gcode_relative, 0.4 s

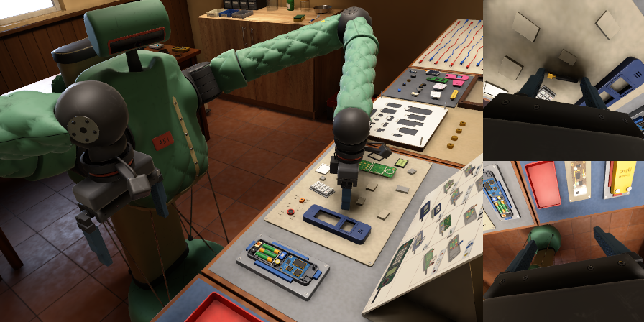R 529 -438 260, 0 0 -100, 0 -100 0, 110. L 686 82 20, 0 0 -100, 32 -95 0, 70. Camera 954 -671 659, -53 65 -54, 81 57 -11

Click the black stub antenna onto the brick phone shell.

T1 G91 G1 X0.1 Y0.1 Z0.0
T2 G91 G1 X-0.1 Y0.0 Z-2.4
